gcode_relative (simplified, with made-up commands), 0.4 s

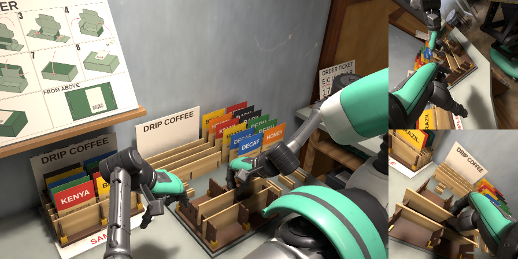R 408 46 119, 12 2 -99, 99 -3 12, 0, tips 15 40 124, 24 53 126, 7 54 125, -10 43 56, -21 40 53. L 385 284 183, 17 0 -99, 1 100 0, 71, tips 16 12 123, 16 -105 124, 6 -44 75, -10 -40 66, -21 -39 59. Base. Camera -143 596 784, 69 -50 -52, -58 -81 2

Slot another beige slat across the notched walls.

T1 G91 G1 X-0.1 Y-0.5 Z-0.9 A0.0 B0.0 C0.0 S2.3
T1 M100 (thumb) -3.1 -22.1 8.2
T1 M100 (index) 2.0 12.3 4.1
T1 M100 (middle) 1.5 9.6 4.3
T2 G91 G1 X0.0 Y0.0 Z0.0 A0.0 B0.0 C0.0 S71.4
